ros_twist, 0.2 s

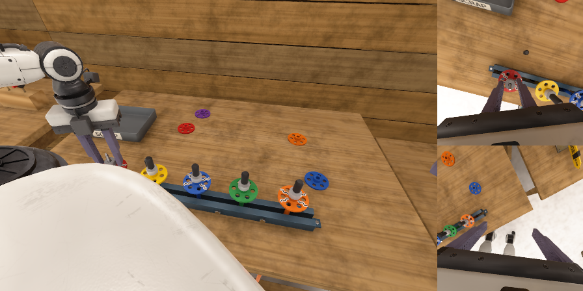R 503 -70 293, 0 0 -100, 0 -100 0, 128. L 150 536 123, 0 0 -100, 88 -48 0, 37. Base. Head 49 42. Camera 125 63 513, 49 56 -67, 75 -66 0

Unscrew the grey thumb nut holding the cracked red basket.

right_twist: {linear: {x: 0.000, y: 0.000, z: 0.000}, angular: {x: 0.00, y: 0.00, z: 0.00}}
right_gripper: {position: 0.128}
left_twist: {linear: {x: 0.000, y: 0.000, z: 0.000}, angular: {x: 0.00, y: 0.00, z: -2.11}}
left_gripper: {position: 0.037}
cmd_vel: {linear: {x: 0.000, y: 0.000}, angular: {z: 0.00}}
head: {pan: 0.00, tilt: 0.00}
